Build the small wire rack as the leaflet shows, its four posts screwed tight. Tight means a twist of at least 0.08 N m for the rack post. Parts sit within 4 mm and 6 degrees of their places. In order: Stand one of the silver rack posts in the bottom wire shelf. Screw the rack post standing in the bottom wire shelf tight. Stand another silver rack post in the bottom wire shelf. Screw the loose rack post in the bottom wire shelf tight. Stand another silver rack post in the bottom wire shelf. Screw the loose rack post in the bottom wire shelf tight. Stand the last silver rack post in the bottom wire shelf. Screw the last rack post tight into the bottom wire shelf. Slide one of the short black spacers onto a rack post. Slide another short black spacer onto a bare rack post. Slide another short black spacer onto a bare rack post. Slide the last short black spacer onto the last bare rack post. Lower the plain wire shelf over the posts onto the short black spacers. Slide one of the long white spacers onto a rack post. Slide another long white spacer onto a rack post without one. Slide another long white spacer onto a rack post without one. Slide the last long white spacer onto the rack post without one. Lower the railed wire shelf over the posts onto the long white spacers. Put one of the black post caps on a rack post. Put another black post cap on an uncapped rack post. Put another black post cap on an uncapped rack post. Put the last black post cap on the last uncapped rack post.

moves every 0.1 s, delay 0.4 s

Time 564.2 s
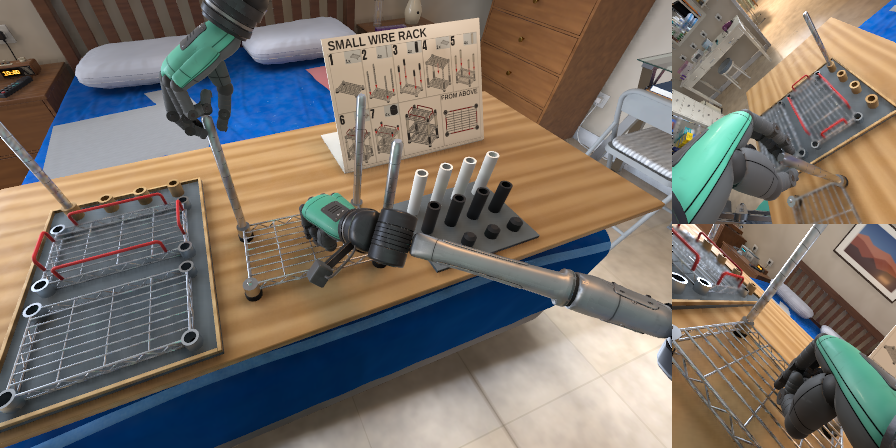C547 R482612343474592530441460570000t521544580i517551625m506544574r490540566l478538560e584570273 L449558353500600500594500534013t515467624i524438626m506440625r490460566l479461560e425503294 E506539

L499501502500522500500t501492497i499509498m500503498r500500497l501500498
Ri500497499 L499501501500534500500t501490497i499507498m500503498e479489488
L499501501500544499500r500500497l501500497
L499501501499551499500r500500497l501500497
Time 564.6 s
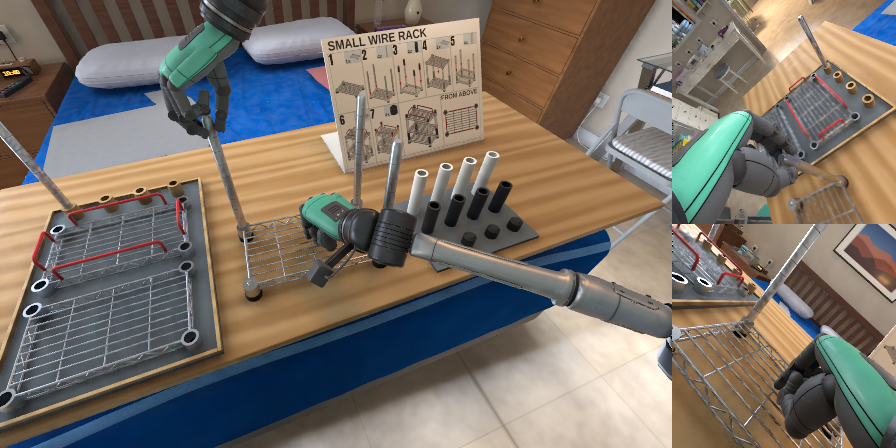C547 R482612343474592530441460570000t521544580i517551625m506544574r490540566l478538560e584570273 L449558353500600500596500529010t515466625i524438626m506443626r490460566l479461560e424503294 E506539

L499501501499553499500t500490497i499506498r500500497e459497476
L499501501500553500500t500489496i499507498m500504498r500500497l500500498
L499501502500554500500t501488496i498508498r500500497l500500498
L499501502500554499500l500500498e456516472
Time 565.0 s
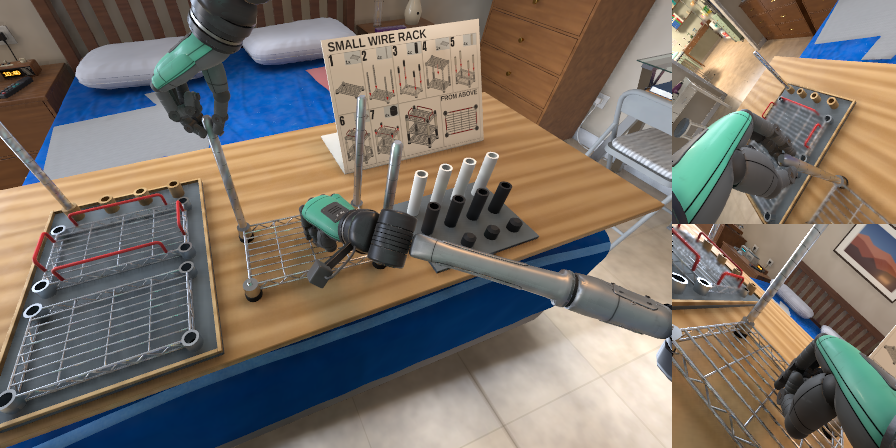C547 R482613344474592530441460570000t521544580i517551625m506544574r490540566l478538560e584570273 L448558353500600501598500478007t515465624i524440626m506444625r490460563l479461557e415500289 E506539

L499501502499554499500r500499498l500499498
L499501502500553499500i499509497
L500501503500553499500e472524479
L500501503500553499500r500499499l500499499
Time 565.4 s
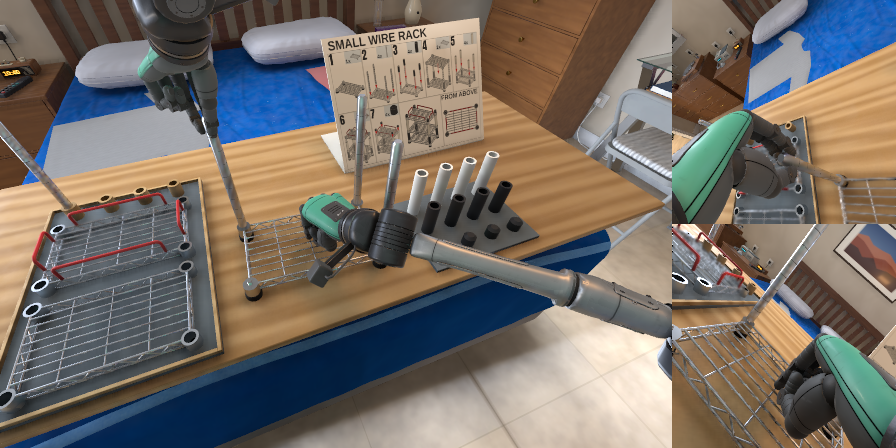C547 R482612343474592530441460570000t521544580i517551625m506544574r490540566l478538560e584570273 L448558353500600500556501417007t515464624i524440626m507444625r490460559l479461554e398501280 E506539

Ri500498499 L500501503500553500500
L500501503500552500500
L500501503499551500500r499499499l500499499
Ri500499499 L500501504499552499500
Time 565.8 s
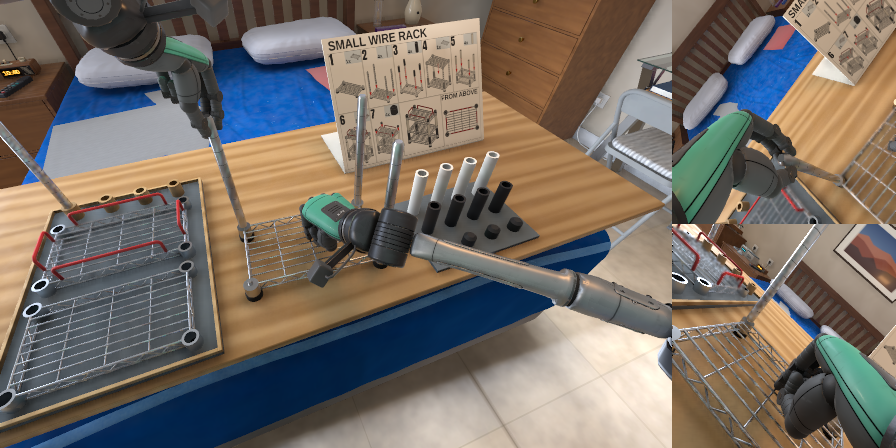C547 R482612343474592530441460570000t521544580i517550625m506544574r490540566l478538560e584570273 L448558353500600500485500401007t515464624i525440626m507444625r490460558l479460552e384509270 E506539

L501501504500553499500
L501501503500554499500
L501501503500555500500
Ri500500499 L501501503499555500500
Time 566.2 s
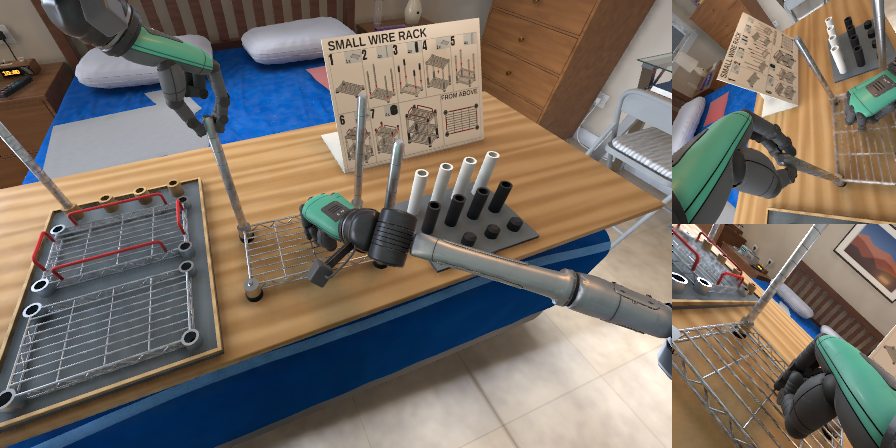C547 R482612343474592530441460570000t521544580i517550625m506544574r490540566l478538560e584570273 L448558354500600500424499435006t515464624i525440626m507444625r490458556l478459551e382516270 E506539

L501501502499554500500e548499538
L501501502499550500500
L501500502500542500500
Ri500500499 L501500501500528501500t500494498i499505498m500502499r500499500
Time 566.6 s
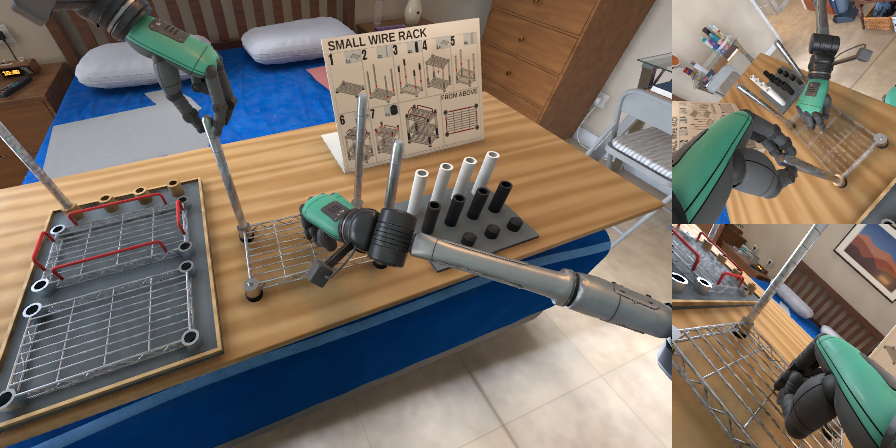C547 R482612343474592530441460570000t521544580i517550625m506544574r490540566l478538560e584570273 L448558354500600500400500505006t516464624i525440626m507444625r490458556l478458551e391520281 E506539

L500500501500512501500t500499500i500501500m500501500r500499500
Ri500501500 L499501501499496502500t500501500i500499500m500499500r500501500
L498501502499482501500t500501500i500498500m500498500r500501500
L498501502500468501500t500501500i500498500m500497500e466496481
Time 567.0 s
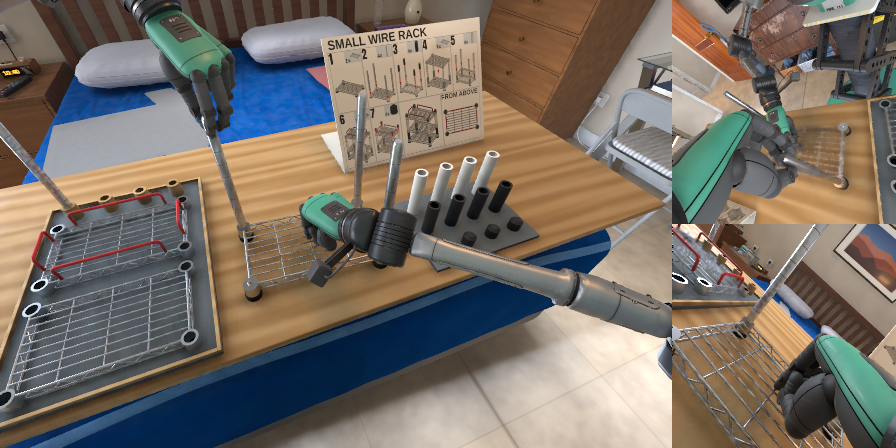C547 R481612343474592530441460570000t521544580i517550625m506544574r490540566l478538560e584570273 L449558354502600500423501564006t516464624i525440626m507444624r490458556l478458551e408520294 E506539

L498501502501454501500t500502500i500497500m500497500
L498501501500445501500t500505500i499495500m500493500r500501502l500501501
Re499503499 L498501500500441500500i499496500r500501506l501502505e452497458
L498501500501441500500i499498500r500501505l500501504
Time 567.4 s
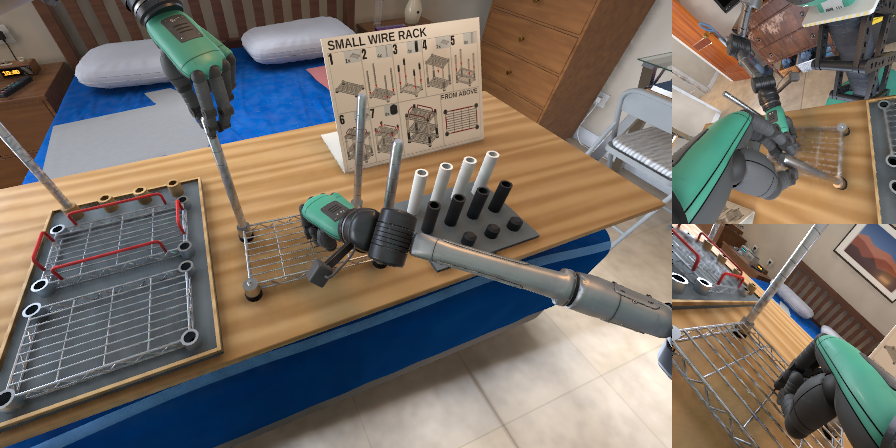C547 R481612343474592530441460570000t521544580i517550625m506544574r490540566l478538560e584570273 L448558354500600499417501555011t515467624i525439626m507443625r490459556l478458551e409521294 E506539

L499501500501442500500l500501503
L500501501501444499500r500500502l500500502
L501501501501447499500i500501499r500500502e488489479
L501501501500448500500r500500502l501500502
